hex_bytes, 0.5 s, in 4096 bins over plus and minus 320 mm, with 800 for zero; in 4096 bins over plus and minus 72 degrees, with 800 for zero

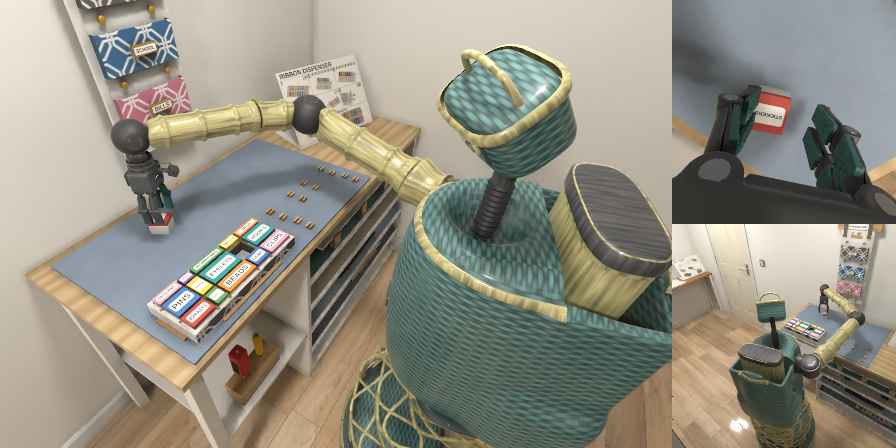R -484 674 814, 1 100 -1, -3 -1 -100, 62. Base. Camera 768, 2 66 75, 100 -3 0

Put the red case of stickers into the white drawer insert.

7AD79383280180D7B5734800800800
